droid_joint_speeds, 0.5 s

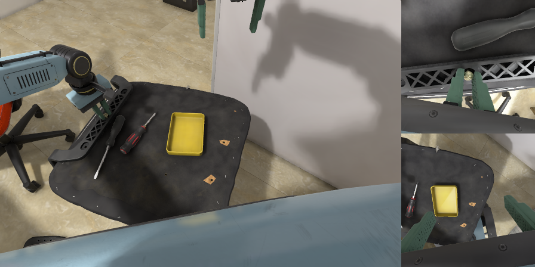R joints 94 29 -86 81 93 -97 52, 521 -156 843, 0 0 -100, 0 -100 0, 110. L joints 73 26 -100 58 85 -67 75, 552 229 574, 1 1 -100, -65 76 0, 14. Torso joints 93. Camera 89 -12 1110, 52 -9 -85, -18 -98 0

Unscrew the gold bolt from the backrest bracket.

[0.00, 0.00, 0.00, 0.00, 0.00, 0.00, 0.00, 0.00, 0.00, 0.00, 0.01, 0.01, -0.01, -0.01, 2.09, 1.00, -0.002]
